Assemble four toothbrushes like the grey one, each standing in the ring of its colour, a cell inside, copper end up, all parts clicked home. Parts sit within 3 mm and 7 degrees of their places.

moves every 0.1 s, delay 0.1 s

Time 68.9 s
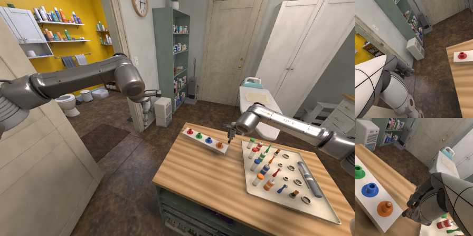C535 R583633387501600503532497595005t517539634i525560635m507561635r489546560e637572296 L466583372500600500508500400104t509510633i525388635m506387635r489387631e388536310

R456504530t499511497
R460504527501499499500t499511497
R465505523t499511497
R474507517t499511496i500497498
R484509510t499511496
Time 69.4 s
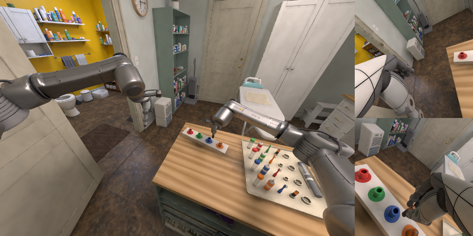C535 R562636402501600503531497595005t517539634i525560635m507561635r489546560e619579314 L466583372500600500508500400104t509510633i525388635m506387635r489387631e388536310

R494505504t499511497
R499501500t499511497i499497499
Rt499511497
Rt499511496
Rt499511496
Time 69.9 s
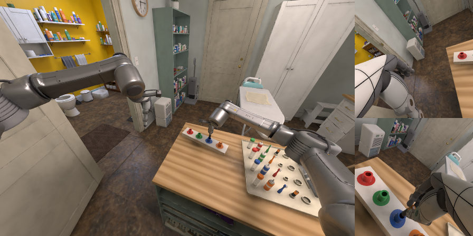C535 R559638404502600504531496595005t517539634i526560635m507561635r489546560e614581317 L466583372500600500508500400104t509510633i525388635m506387635r489387631e388536310

R499501498t499511496
R499502497t498510497
R500504497t498510497
R500504498t498510497
R500505499t498511497
